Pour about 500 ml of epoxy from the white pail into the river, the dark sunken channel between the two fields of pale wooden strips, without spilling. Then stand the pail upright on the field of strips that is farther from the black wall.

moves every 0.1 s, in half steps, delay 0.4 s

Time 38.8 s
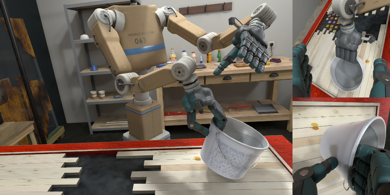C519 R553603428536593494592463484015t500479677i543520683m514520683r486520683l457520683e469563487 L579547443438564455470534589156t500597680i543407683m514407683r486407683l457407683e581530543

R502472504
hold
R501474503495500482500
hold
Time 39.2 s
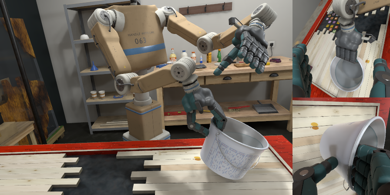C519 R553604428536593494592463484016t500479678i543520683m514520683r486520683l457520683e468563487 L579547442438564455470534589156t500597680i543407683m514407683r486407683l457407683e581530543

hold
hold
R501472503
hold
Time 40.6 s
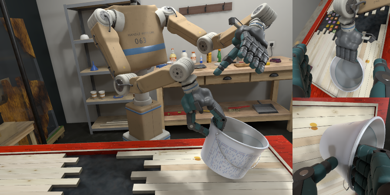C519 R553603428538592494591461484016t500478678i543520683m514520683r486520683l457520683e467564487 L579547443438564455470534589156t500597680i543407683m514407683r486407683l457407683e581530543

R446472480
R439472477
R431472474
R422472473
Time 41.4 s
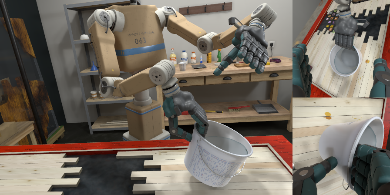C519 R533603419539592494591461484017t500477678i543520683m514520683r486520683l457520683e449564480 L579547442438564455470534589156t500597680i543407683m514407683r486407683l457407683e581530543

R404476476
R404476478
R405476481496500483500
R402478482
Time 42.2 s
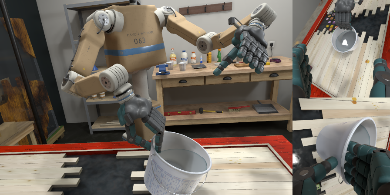C519 R493599406541591493590458485012t500480677i543518682m514518682r486518682l457518682e409553472 L579547443438564455470534589156t500597680i543407683m514407683r486407683l457407683e582530543

R436508496t500489508i500502503m500502503r500502503l500502503
R469498504t500492507
Ri500498501m500498501r500498501l500498501
Rt500501502i500496501m500496501r500496501l500496501
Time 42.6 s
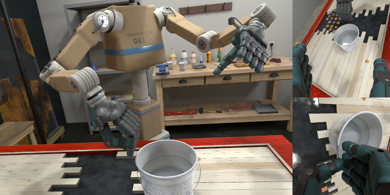C519 R472600402542591493589457486000t500495672i543512680m514512680r486512680l457512680e392543472 L579547443438564455470534589156t500597680i543407683m514407683r486407683l457407683e582529543

Rt500503500i500496500m500496500r500496500l500496500
Rt500504500i500495500m500495500r500495500l500495500
Rt500502500i500498500m500498500r500498500l500498500
R500496504t500507497i500497499m500497499r500497499l500497499 L500496504
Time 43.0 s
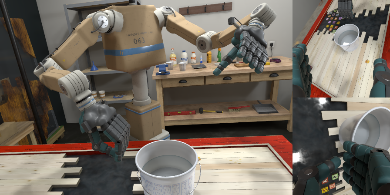C519 R464601401540592493590460485004t500485680i543515683m514515683r486515683l457515683e387539473 L579547443438564455470534589156t500597680i543407683m514407683r486407683l457407683e582529543

R509492504498500496500t500500499i500504500m500504500r500504500l500504500 L506498513
R524490499497500491500t500482501i500516501m500516501r500516501l500516501 L514496523500498500500
R542484494494500484500t500465502i500533501m500533501r500533501l500533501 L525494538500496500500
R559480490491500477500i500526500m500526500r500526500l500526500 L535494549500494500500
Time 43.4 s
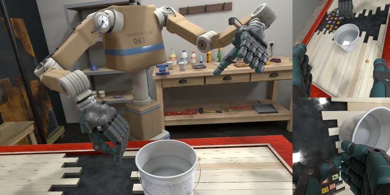C519 R464602401539592493590460485000t500488680i543510683m514510683r486510683l457510683e387539473 L579547443438564455470534589156t500597680i543407683m514407683r486407683l457407683e582529543

R575472487490500472500t500474499i500517499m500517499r500517499l500517499 L542494560499494502500
R584464481488502466500t500484499i500510499m500510499r500510499l500510499 L546496565499494502500
R587456480485502464500 L547494567500492500500
R582452480483504463500 L546494568500492500500
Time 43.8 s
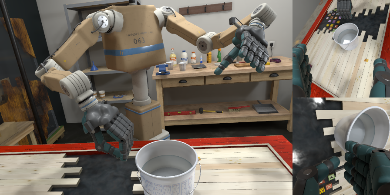C519 R469600400545589491588454486022t500477681i543525684m514525684r486525684l457525684e388540473 L582547446439565454469534589156t500597680i543407683m514407683r486407683l457407683e584531546

R578446479485506464500i500502500m500502500r500502500l500502500 L545494567500494500500
R573444476486508462500 L546494568502494501500
R567442477485510464500 L547494567502494501500
R563440476487510465500 L549496568499494502500
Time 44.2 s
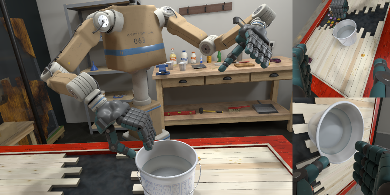C519 R486594396564575484575434490065t500453681i543544683m514544683r486544683l457544683e393544473 L592546459442564450464534587156t500597680i543407683m514407683r486407683l457407683e590536557

R556436477487512465500 L547494567499492502500
R550438475486514467500 L547494567502492501500
R542438475487514468500 L544494562500494500500
R538438475489514469500 L536496554500496500500
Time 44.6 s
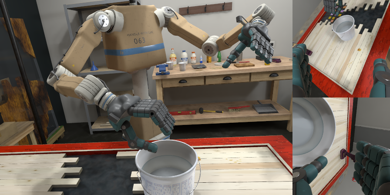C519 R503582390580554473554416494069t500451680i543546683m514546683r486546683l457546683e398549473 L602545473445565447459534585156t500597680i543407683m514407683r486407683l457407683e597538570

R529448481491514473500 L528498542500496500500
R519462486493510481500 L521496530500496500500
R509476494497506491500 L511496519
hold
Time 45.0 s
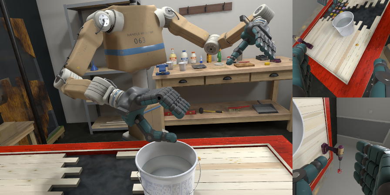C519 R514569384587530462532405499069t500451680i543546683m514546683r486546683l457546683e404553474 L612545486448564444454534582156t500597680i543407683m514407683r486407683l457407683e602537583

hold
hold
hold
hold
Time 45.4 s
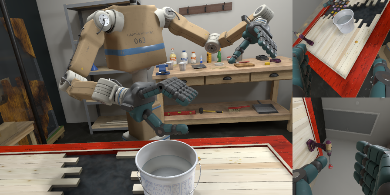C519 R519561380588516455519402501069t500451680i543546683m514546683r486546683l457546683e408555474 L618545492449564443452534581156t500597680i543407683m514407683r486407683l457407683e605536590

hold
R498492506 L498494506
hold
hold
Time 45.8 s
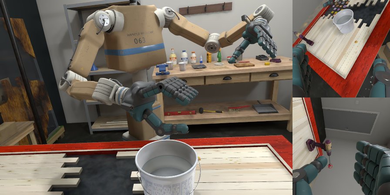C519 R519561379588516454519402501069t500451680i543546683m514546683r486546683l457546683e408555475 L617545492449564443452534581156t500597680i543407683m514407683r486407683l457407683e605536590

R498496503
hold
hold
R499494502498500499500
R502492501498502496500
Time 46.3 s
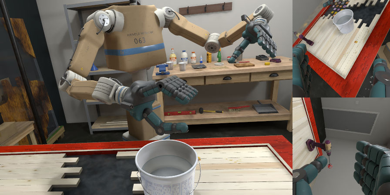C519 R519561380588516454519402501069t500451680i543546683m514546683r486546683l457546683e408555475 L617544493449564443452534581156t500597680i543407683m514407683r486407683l457407683e605536590

R504490498494504494500
R505486496491508492500
R505484492490512489500
R505482489487516487500
R503482485485520486500
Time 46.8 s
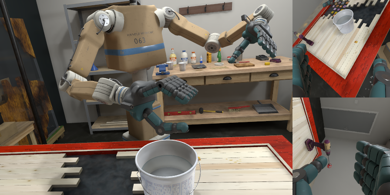C519 R519560380587514453517401502069t500451680i543546683m514546683r486546683l457546683e408556475 L617544493449564443452534581156t500597680i543407683m514407683r486407683l457407683e605536590

R498484482485524486500
R491488480487528487500
R484496477486536489500
R476506478489542491500
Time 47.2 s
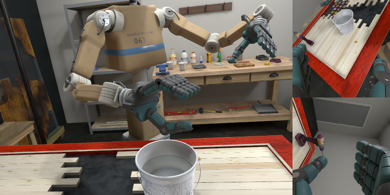C519 R520557377583503445509401509069t500451680i543546683m514546683r486546683l457546683e411559477 L617544493449564443452534581156t500597680i543407683m514407683r486407683l457407683e605536590

R469514478495546492500
R465520480502548494500
R461526482508550491500
R462528485516552486500
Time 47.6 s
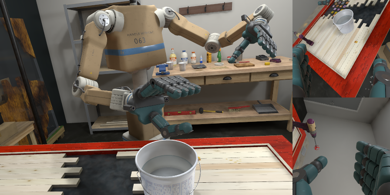C519 R517556371568489428504402518069t500451680i543546683m514546683r486546683l457546683e418564482 L617544493449564443452534581156t500597680i543407683m514407683r486407683l457407683e605536590

R466526490522550481500
R472526499527548477500
R478530507530548472500
R487536520534546470500
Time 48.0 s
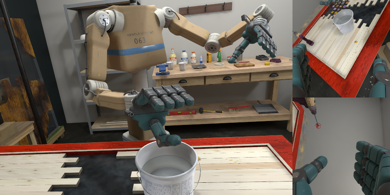C519 R509561366538488408503401514069t500451680i543546683m514546683r486546683l457546683e428570489 L617544493449564443452534581156t500597680i543407683m514407683r486407683l457407683e605536590

R495542533537542472500
R504548545540540476500
R513550561540538478500
R521550574544534481500
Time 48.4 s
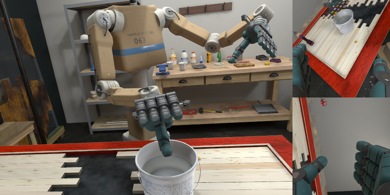C519 R503569365504505400487401495069t500451680i543546683m514546683r486546683l457546683e442572492 L618544493449564443452534581156t500597680i543407683m514407683r486407683l457407683e605536590

R528548582544530483500
R532542587544526488500
R535536594543522489500
R536530595540518493500
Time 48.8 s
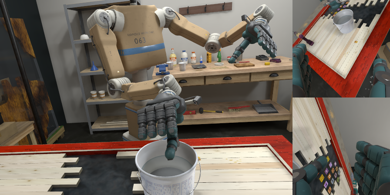C519 R504581376480534408465410474069t500451680i543546683m514546683r486546683l457546683e457570494 L618544493449564443452534581156t500597680i543407683m514407683r486407683l457407683e605536591

R535522594539516494500
R533514588537514495500
R529508581533510497500
R524502573527508499500
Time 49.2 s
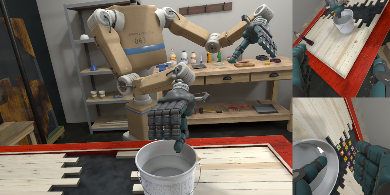C519 R512591396470562428451425455069t500451680i543546683m514546683r486546683l457546683e469567497 L618544493449564443452534581156t500597680i543407683m514407683r486407683l457407683e605536591

R519498562524506499500
R515496550519504500500
R509496537514504500500
R504496524509502501500
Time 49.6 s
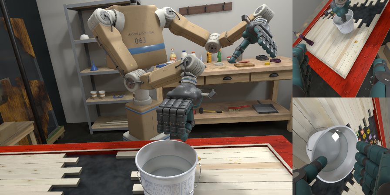C519 R519595414466579448446439443069t500451680i543546683m514546683r486546683l457546683e478564499 L618544493449564443452534581156t500597680i543407683m514407683r486407683l457407683e605536590

hold
hold
hold
hold
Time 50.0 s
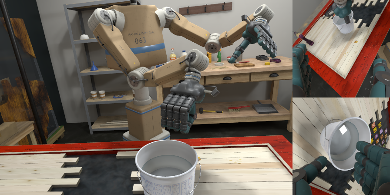C519 R523595425465584459444446437069t500451680i543546683m514546683r486546683l457546683e483562501 L618544493449564443452534581156t500597680i543407683m514407683r486407683l457407683e605536590

hold
R496498500
R494498498
hold
hold
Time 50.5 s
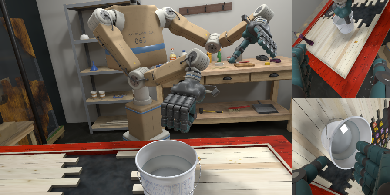C519 R523595425464585460444447437069t500451680i543546683m514546683r486546683l457546683e483562501 L618544493449564443452534581156t500597680i543407683m514407683r486407683l457407683e605536590

hold
R498516499t500502500i500499500m500499500r500499500l500499500
R499536497t500507499i500497500m500497500r500497500l500497500
R498554496497500501500t500505500i500495500m500495500r500495500l500495500
R498560496496500502500t500505500i500495500m500495500r500495500l500495500
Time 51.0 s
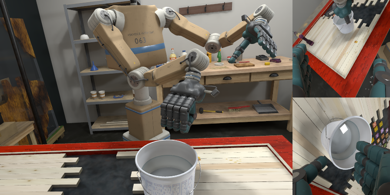C519 R523595425464585460444447437069t500451680i543546683m514546683r486546683l457546683e483562500 L618544493449564443452534581156t500597680i543407683m514407683r486407683l457407683e605536590

R498566496496500502500t500505500i500495500m500495500r500495500l500495500
R496566495494500501500t500505500i500493500m500493500r500493500l500493500
R493560496t500505500i500495500m500495500r500495500l500495500
R493552496497500501500t500507500i500493500m500493500r500493500l500493500
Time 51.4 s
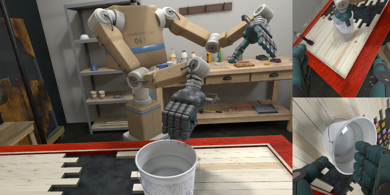C519 R523604424463584459444445437062t500455680i543543683m514543683r486543683l457543683e482562501 L618544493449564443452534581156t500597680i543407683m514407683r486407683l457407683e605536590

R493540496t500510500
R495530497t500505500i500495500m500495500r500495500l500495500
R496516500t500505500i500495500m500495500r500495500l500495500
Ri500499500m500499500r500499500l500499500
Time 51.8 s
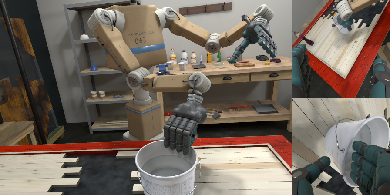C519 R523618422461582457445443439051t500460680i543536684m514536684r486536684l457536684e482563501 L618544493449564443452534581156t500597680i543407683m514407683r486407683l457407683e605536590

Rt500511497i500496499m500496499r500496499l500496499
Rt500504500i500495500m500495500r500495500l500495500
Rt500504500
Rt500502501i500496500m500496500r500496500l500496500
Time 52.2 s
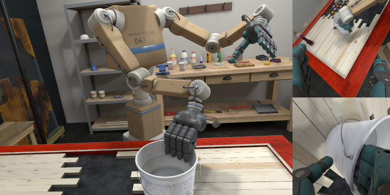C519 R522624422461581457446442440038t500466680i543530683m514530683r486530683l457530683e481563500 L618544493449564443452534581156t500597680i543407683m514407683r486407683l457407683e605536590

Rt500503501i500496500m500496500r500496500l500496500
Rt500504500i500495500m500495500r500495500l500495500
Rt500504500
Rt500504500i500496500m500496500r500496500l500496500
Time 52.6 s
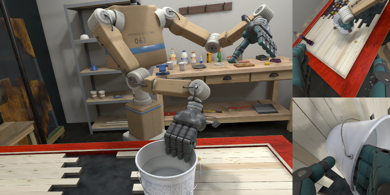C519 R522624422461582457445442439028t500472680i543525683m514525683r486525683l457525683e481563501 L618544493449564443452534581156t500597680i543407683m514407683r486407683l457407683e605536590

Rt500504500i500501500m500495500r500495500l500495500
Rt500504500l500501500
Rt500499500m500495500r500495500l500501500
hold
hold
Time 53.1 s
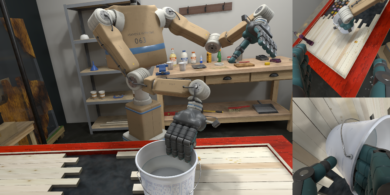C519 R522624422461582457445442439019t500476680i543521683m514521683r486521683l457521683e481563501 L618544493449564443452534581156t500597680i543407683m514407683r486407683l457407683e605536590

Rm500494500r500494500
hold
hold
Rm500498500r500498500
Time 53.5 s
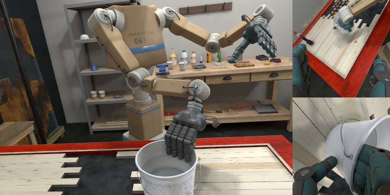C519 R522624422461582457445442439018t500476680i543520684m514520684r486520684l457520684e481563500 L618544493449564443452534581156t500597680i543407683m514407683r486407683l457407683e605536590

Rt500509497i500495498m500495498r500495498l500495498
Rt500518493i500491497m500491497r500491497l500491497
Rt500523490i500489496m500489496r500489496l500489496
Ri500489496l500489496
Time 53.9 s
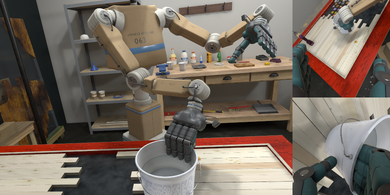C519 R522623422461582457445442439018t500476680i543519684m514519684r486519684l457519684e481563500 L618544493449564443452534581156t500597680i543407683m514407683r486407683l457407683e605536590

Rm500490496r500490496
hold
hold
R496494502
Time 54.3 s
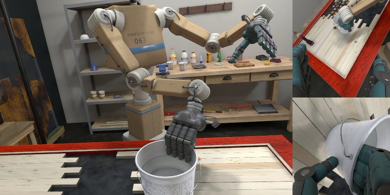C519 R522624422462582457445443439012t500480679i543517683m514517683r486517683l457518683e481563500 L618544493449564443452534581156t500597680i543407683m514407683r486407683l457407683e605536590

R497492501
R494488498498500499500
R493484496499500497500
R492478490499502497500
R490472486499504497500
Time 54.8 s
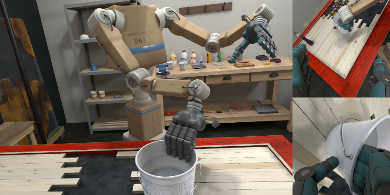C519 R522624422462582458445443439012t500480678i543517683m514517683r486517683l457517683e481563500 L618544493449564443452534581156t500597680i543407683m514407683r486407683l457407683e605536591

R488464478499506494500
R487462475500510493500
R487462472501512491500 L494496501
R489462474502512489500
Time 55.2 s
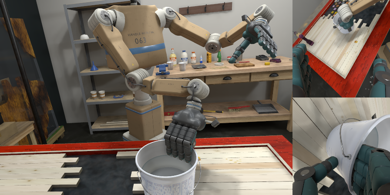C519 R522623421464584459444445438012t500479679i543516683m514516683r486516683l457516683e480564500 L618545493449564443452534581156t500597680i543407683m514407683r486407683l457407683e605536591

R487454475500514488500
R486454477499514487500
R484460477497514486500
R481464481496514488500
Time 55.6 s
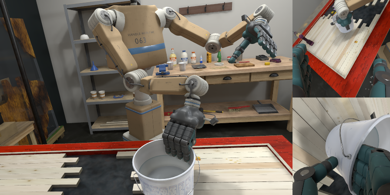C519 R521619418467587464437451439012t500479679i543516683m514516683r486516683l457516683e478563495 L618544493449564443452534581156t500597680i543407683m514407683r486407683l457407683e605536591

R479466484496516488500
R477468485495514490500
R474470488495512490500
R473472490495510490500
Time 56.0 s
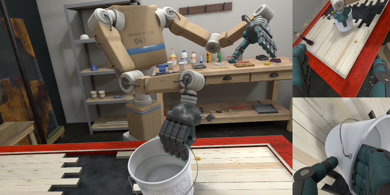C519 R519614414473592470428460443012t500479679i543516683m514516683r486516683l457516683e473562489 L618544493449564443452534581156t500597680i543407683m514407683r486407683l457407683e605536591

R475474491494508491500
R476476494494506494500
R479478496496504495500
R482480495497502498500
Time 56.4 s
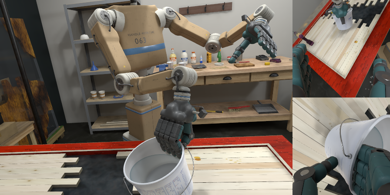C519 R515611411481594472419469450012t500479679i543516683m514516683r486516683l457516683e467563485 L618544493449564443452534581156t500597680i543407683m514407683r486407683l457407683e605536591

R484482495
R486484496496502502500
hold
hold
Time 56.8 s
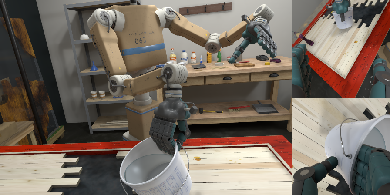C519 R512608410489595472416476452012t500479679i543516683m514516683r486516683l457516683e460565484 L618544493449564443452534581156t500597680i543407683m514407683r486407683l457407683e605536591

hold
R489486495495502504500
R484484495496502500500
R480482494497502498500
